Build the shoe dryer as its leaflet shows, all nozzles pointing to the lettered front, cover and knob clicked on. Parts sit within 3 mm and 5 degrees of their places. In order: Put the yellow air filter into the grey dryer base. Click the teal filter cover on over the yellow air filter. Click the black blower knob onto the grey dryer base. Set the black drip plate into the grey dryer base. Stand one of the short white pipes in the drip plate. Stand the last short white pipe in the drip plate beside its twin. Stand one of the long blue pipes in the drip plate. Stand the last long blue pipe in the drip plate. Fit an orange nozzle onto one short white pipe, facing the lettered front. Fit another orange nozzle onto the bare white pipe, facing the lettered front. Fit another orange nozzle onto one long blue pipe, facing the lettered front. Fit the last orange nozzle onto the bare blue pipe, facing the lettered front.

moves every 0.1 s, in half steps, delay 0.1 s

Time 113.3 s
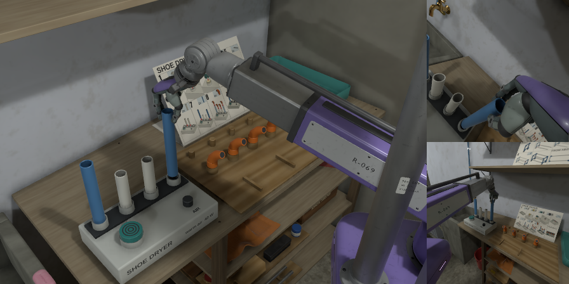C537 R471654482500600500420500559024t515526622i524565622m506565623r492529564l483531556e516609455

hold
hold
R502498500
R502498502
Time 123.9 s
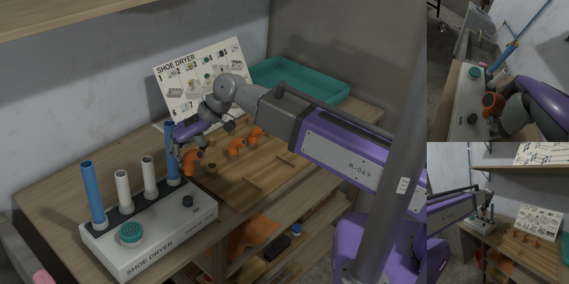C537 R482673459500600500401500485028t515523622i524566623m506566623r492528565l483531557e529626452

R402460472
R398462481
R396468489
R403476496
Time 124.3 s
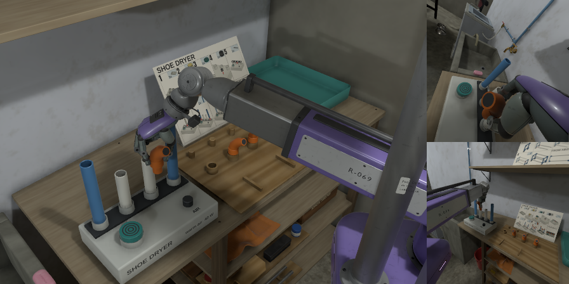C537 R462665453500600500401500485028t515523622i524566623m506566623r492528565l483531557e510619448

R414486500
R434500504
R453510503
R475514503
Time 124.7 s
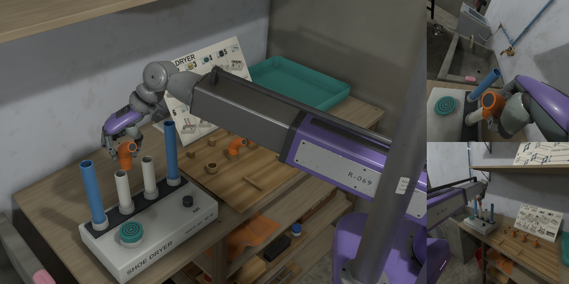C537 R444662453500600500401500485028t515523622i524566623m506566623r492528565l483531557e493616449

R493514503
R502510502
hold
hold
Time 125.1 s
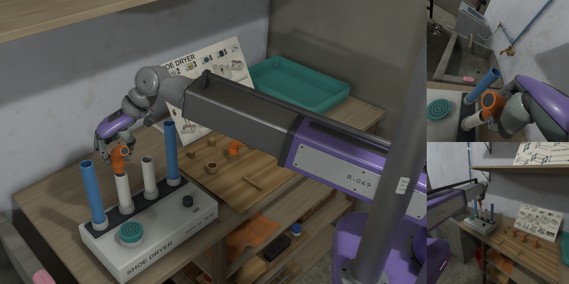C537 R440666453500600500401500485028t515523622i524566623m506566623r492528565l483531557e490619450

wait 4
R504500501498500500500
R504504501496500499500
R506508503
R504508501498500500500
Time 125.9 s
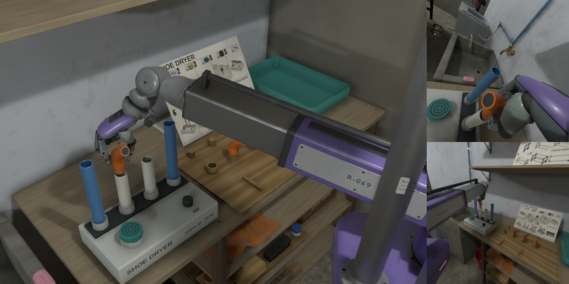C537 R440666453500600498401500485028t515523622i524566623m506566623r492528565l483531557e490619450

R502508500
R502510498
R502512500
R502510500
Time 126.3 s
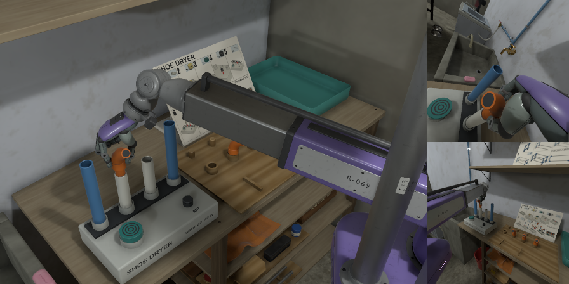C537 R440669453500600498401500485028t515523622i524566623m506566623r492528565l483531557e490622451

R502510500
R502510498
R502510498
R502508500
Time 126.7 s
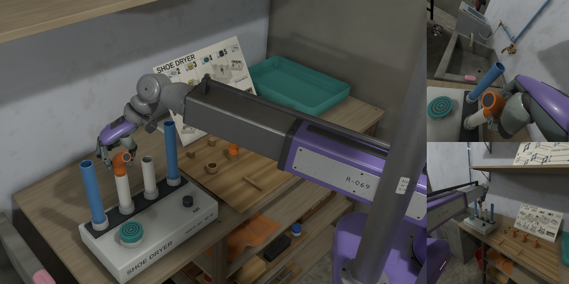C537 R440671453500600498401500485028t515523622i524566623m506566623r492528565l483531557e490624451

R502508500
R502508500
R502506500
R504502501
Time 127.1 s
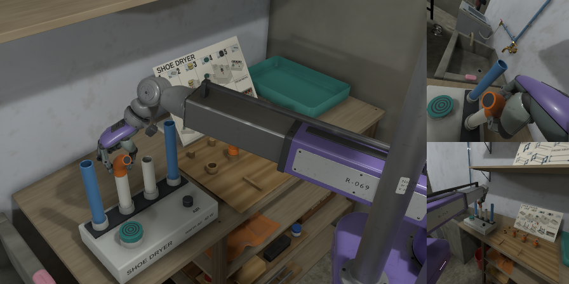C537 R440673453500600498401500485028t515523622i524566623m506566623r492528565l483531557e490625451

hold
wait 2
Rt501514497i499492499m500493498
Rt500502500i500499500m500499500r500500499
R502500500t500499500i500501500m500501500r500500499
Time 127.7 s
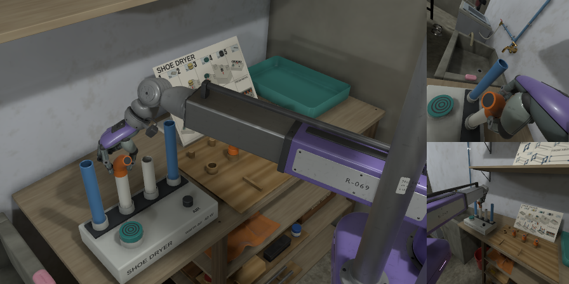C537 R440674453500600498401500485028t515523622i524566623m506566623r492528565l483531557e490626451

Rr499500500
Rt500500499i500501500m500501500r499500500
Rt500499500i500501500m500501500r500500499
Rt500496500i500504500m500504500r500500499
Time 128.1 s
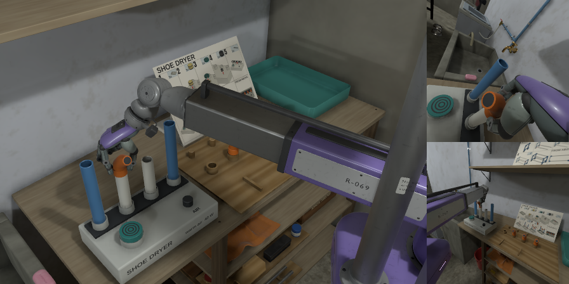C537 R440674453500600498401500485032t514521622i524568623m506568623r491528566l483531557e490626451

R502496500t500493500i500510499m500510499r500500503l500500502
R502486498t500491500i500512500m500512500l500500509
R502474498t501490500i500512500m500513500r500502507l500500507
R502452500t500490500i500511500m500511500r500502506l499501509
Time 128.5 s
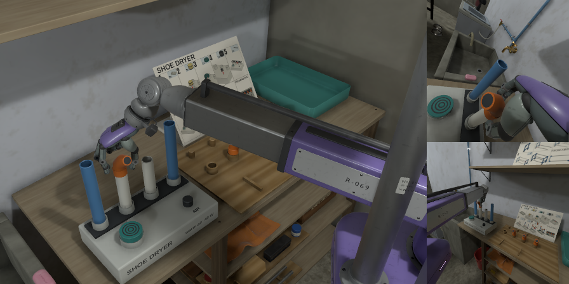C537 R440672453500600498401500485050t515513622i524579623m506579623r492528569l483531561e490625451

R502430500t500490500i500511499m500511500
R504414501t500489500i500511499m500511500r500501503l500501505
R506408499t500493500m500508500r500501503
R522420500t500497500r500501503l500501502
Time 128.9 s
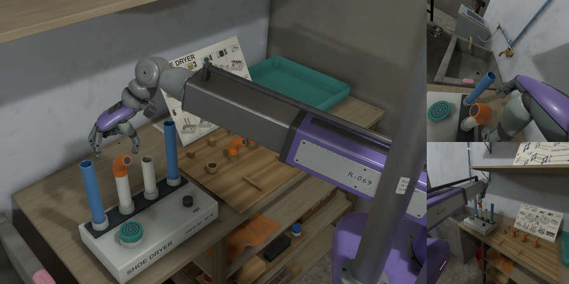C537 R441658453500600498401500485077t515501622i524592622m506592623r492531576l482531568e490614451

R543436500l500501502
R571458503
R592478509
R605502517
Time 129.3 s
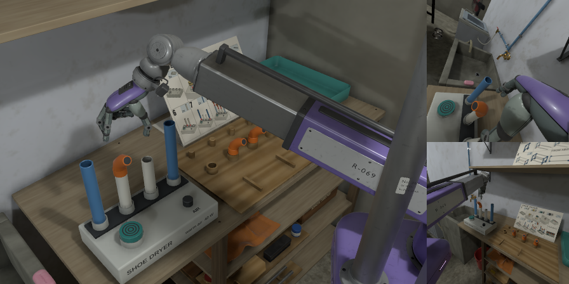C537 R451647454500600498401500485080t515499622i524595622m506595623r492531578l482532570e497603450

R607516524
R604528533
R600534541
R593540548
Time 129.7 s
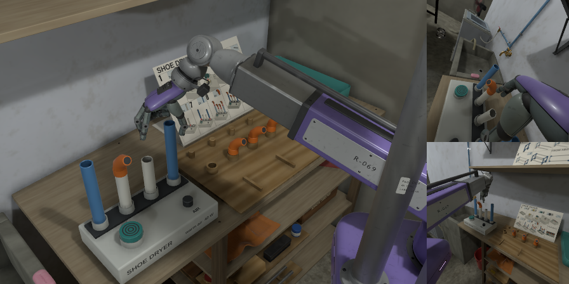C537 R472651459500600498401499485080t515499622i524595622m506595623r492531578l482532570e517606453

R588542553502498498500
R583546558
R578546563
R573548568
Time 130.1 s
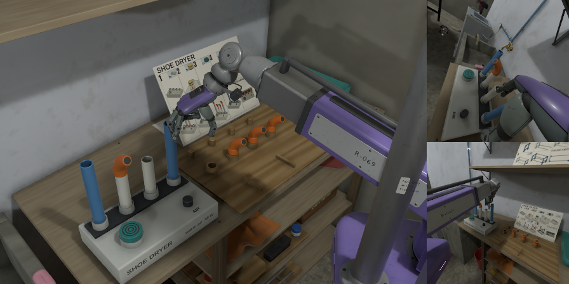C537 R490660470500600498401499484080t515499622i524595622m506595623r492531578l482532570e534614461

R570548574
R563550577
R556548580502500498500
R549548584
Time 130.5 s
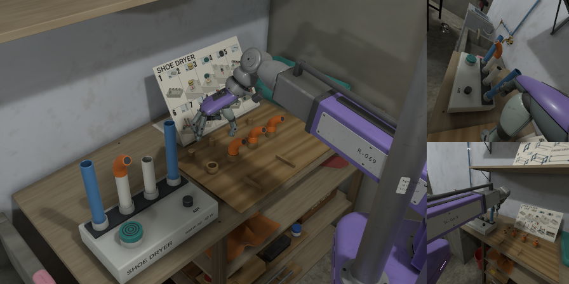C537 R503671486500600498401500484080t515499622i524595622m506595623r492531578l482532570e545623474

R547548588
R542548591502500500500
R538546592
R532544593
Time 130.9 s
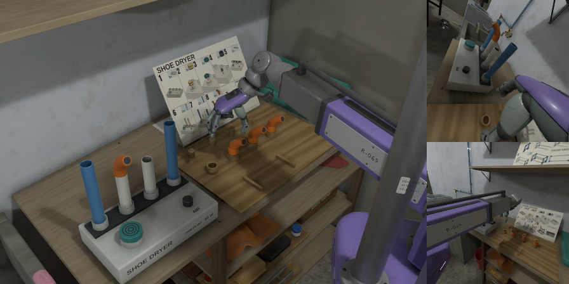C537 R512681504500600499401500484080t515499622i524595622m506595623r492531578l482532570e552631489

R527546595
R521542585
R516538576
R509532559
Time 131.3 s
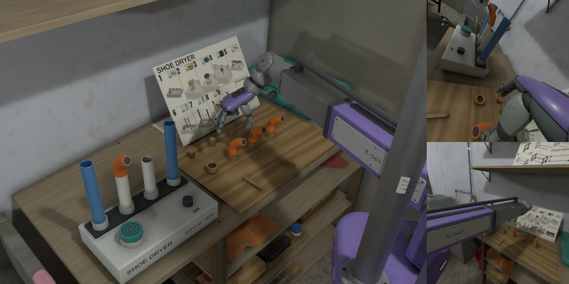C537 R517690523500600499401500484080t515499622i524595622m506595623r492531578l482532570e556639507

R506530544
R502522525
R501516508
R502508500
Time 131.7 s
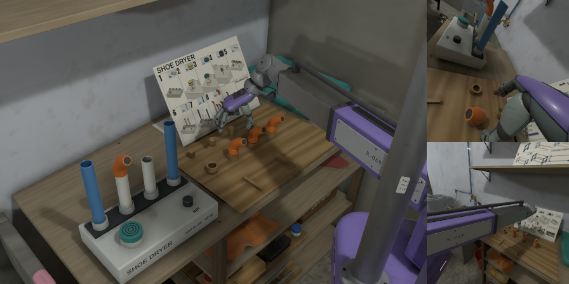C537 R518696532500600499401500484080t515499622i524595622m506595623r492531578l482532570e556645517

hold
hold
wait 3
R501496496
hold
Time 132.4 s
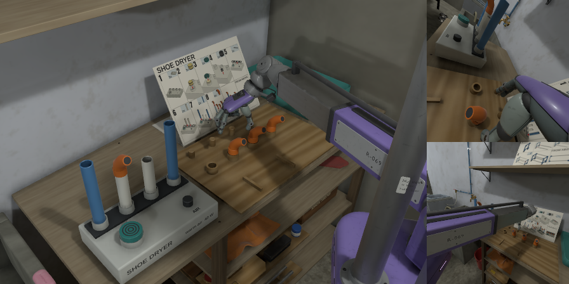C537 R518697532500600499401500484080t515499622i524595622m506595623r492531578l482532570e556646517

R501498496
hold
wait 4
R502506498t500503500i499497501m500497500
R502520498t500507500i499493501m500493500
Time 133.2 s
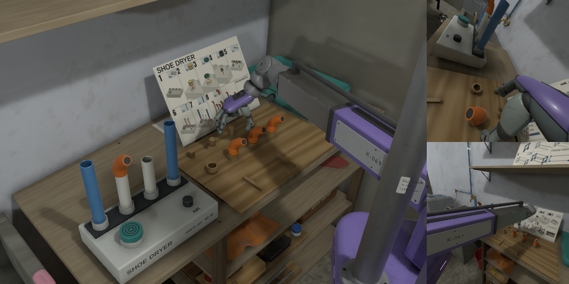C537 R518698531500600499401500484079t515500622i524594622m506595623r492531578l482532570e556646517

R502542498t500510500i500490501m500490500
R502558500502500500500t500511500i500489501m500489500
R502568500t500509500i500489500m500489500
R502568498t500507500i500489500m500489500
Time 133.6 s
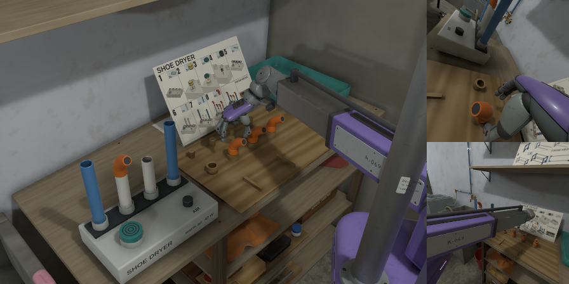C537 R518709532500600500401500484055t515512622i524581623m506582623r492531578l482532570e556656517

R502550498t500505500i500491500m500489500
R500530498t500506500i500491500m500489500
R500512498t500507500m500494500
Rt500508500i500495500m500495500
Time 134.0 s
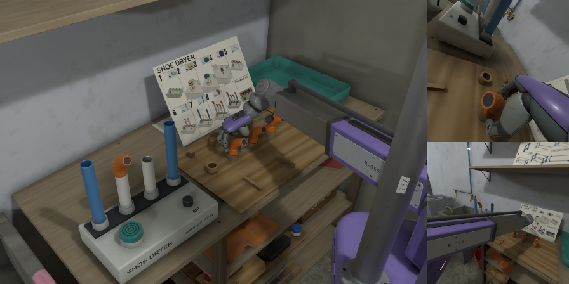C537 R518717532500600500401500484038t515518622i524571623m506570623r492531578l482532570e556662517

Rt500508500i500497500
Rt500499500m500499500
Rt501507498i499494499m500495498r500500498l501500499
Rt502515495i499490498m500491496r500499496l501499496
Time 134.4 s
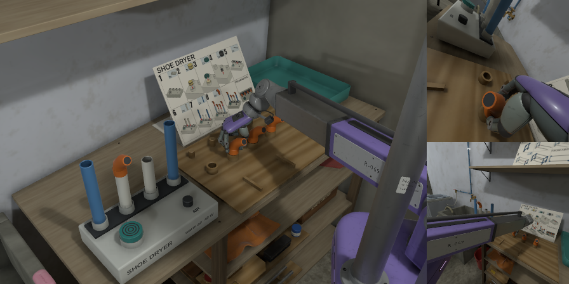C537 R518717531500600500401500484031t515521622i524568623m506568623r492531578l482532570e556663517

Rt502523492i499488497m500488495l502499496
Rt502522493r500499496l502499496
R502496498t502523493i498487497m499488496r500499496l502500496
R502486498r500499496l501499496
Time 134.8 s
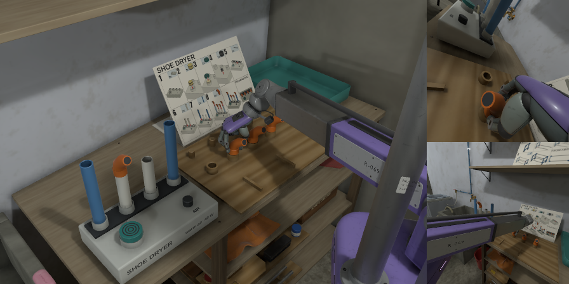C537 R518717531500600500401500484028t515523622i524566623m507566622r492530574l483531565e556663517

R502472498r500499496l501499496
R502452498r500499496l500499496
R501432494
R502416476m500489496r500499496l500500498
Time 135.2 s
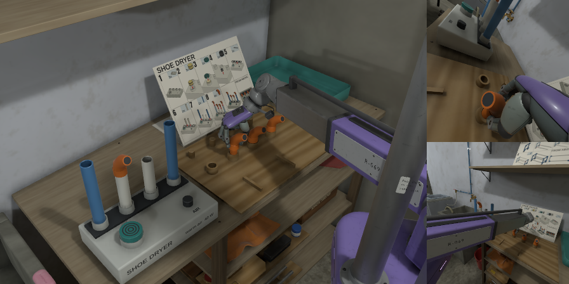C537 R518710531500600500401500484028t515523622i524566623m506566622r492529570l484530560e556659517

R501408453r500499496l500501498
R499414431
R493422415r500500496
R487432408
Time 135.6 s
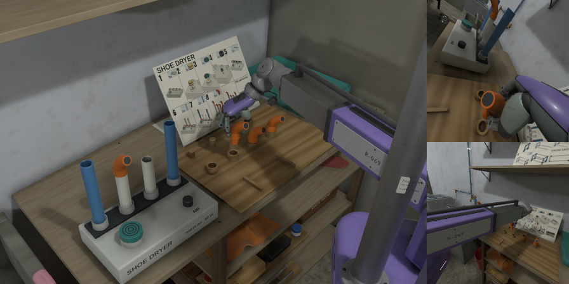C537 R518693521500600501401500484028t515523622i524566623m506566623r492528566l483531557e557644509

R481436403
R475442404
R469446405
R459448405
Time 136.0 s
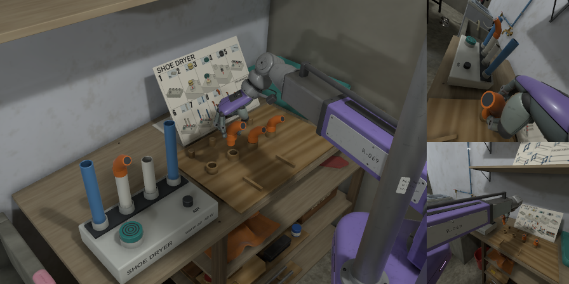C537 R513680502500600501401500484028t515523622i524566623m506566623r492528565l483531557e554633490

R452448408
R445450413
R438452417
R431456422
